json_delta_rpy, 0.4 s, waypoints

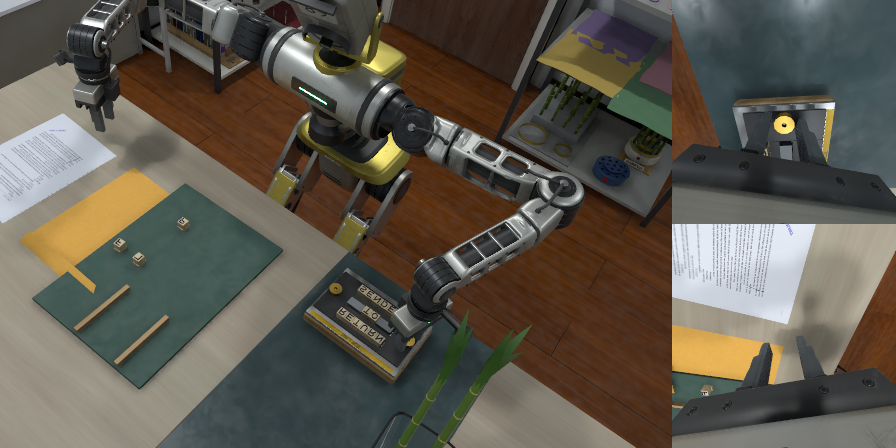R 350 -400 119, 0 0 -100, -91 -42 0, 35. L 319 434 58, 0 0 -100, 96 -28 0, 34. Base. Camera 932 555 1075, -56 -30 -77, -60 79 13

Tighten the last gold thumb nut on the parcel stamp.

{"left": {"position": {"x": -0.1, "y": 0.0, "z": -0.1}, "rotation": {"roll": 0.0, "pitch": 0.0, "yaw": -0.3}, "grip": 0.15}, "base": {"forward": 0.1, "left": 0.0, "turn_left": 0.0}}
